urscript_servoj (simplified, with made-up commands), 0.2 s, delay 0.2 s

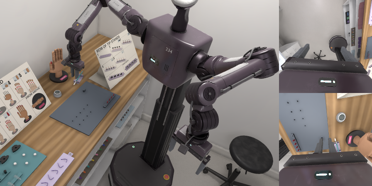R joints 28 101 -63 111 -54 -2 -96, 291 -489 1011, 0 0 -100, 30 -95 0, 18. L joints -21 137 18 92 -77 43 114, 472 411 1325, 0 0 -100, 0 -100 0, 110. Torso joints 920. Base. Camera 1032 569 2064, -60 -44 -66, -69 71 15
right: servoj([0.4858, 1.7707, -1.0928, 1.9324, -0.9494, -0.0336, -1.6767])
right: rq_move(214)
left: servoj([-0.3733, 2.3995, 0.3203, 1.5976, -1.3390, 0.7511, 1.9872])
left: rq_move(0)
set_torso([0.920])
set_base([0.000, 0.000, 0.0000])

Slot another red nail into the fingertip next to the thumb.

right: servoj([0.3979, 1.7121, -1.1809, 2.1909, -0.8316, -0.3079, -1.4981])
